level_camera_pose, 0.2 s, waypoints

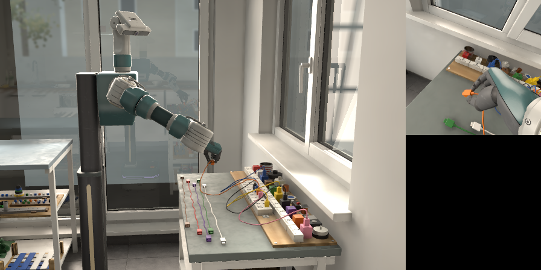R 51 522 1930, 0 93 38, 99 -5 11, 4, tips 15 33 124, 16 60 125, 7 45 63, -10 42 56, -22 42 51. Base. Camera 1434, 0 20 98, 100 -1 0
R513631732500593538599495511004t500500500i500500500m500500500r500500500l500500500 B500500500

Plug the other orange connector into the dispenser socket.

R514627720501594533599495511000t501515496i502487495r500501499
